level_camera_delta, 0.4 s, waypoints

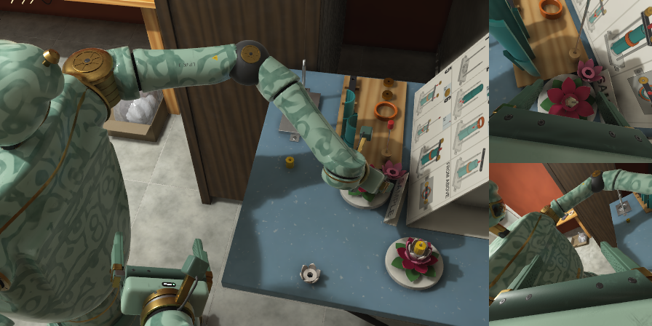R -178 723 397, -23 31 92, 91 40 9, 110. L 223 1054 748, 40 79 47, 75 2 -66, 100. Camera 1946, -5 80 60, 100 7 0

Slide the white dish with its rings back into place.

R500500500 L502500498500500500500
